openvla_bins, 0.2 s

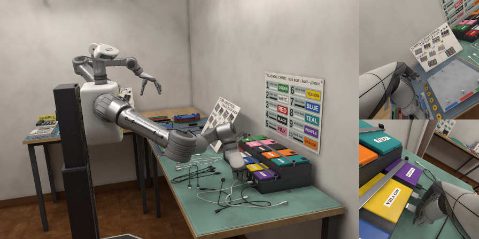R 279 276 1363, 14 87 47, 19 44 -88, 0, tips 19 44 123, 19 58 124, 7 49 67, -11 46 61. L -195 -178 2007, 5 97 24, -97 11 -22, 104, tips 9 10 133, 25 -112 135, 6 -113 135, -11 -113 131. Base. Camera 633, -5 -97 -24

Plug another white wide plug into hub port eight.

132 128 129 128 128 128 1 128 128 128 128 128 128 128 128 128 128 128 128 128 128 128 128 128 128 255 128 128 128 128 128 128 128 128 128 128 128 128 128 128 128
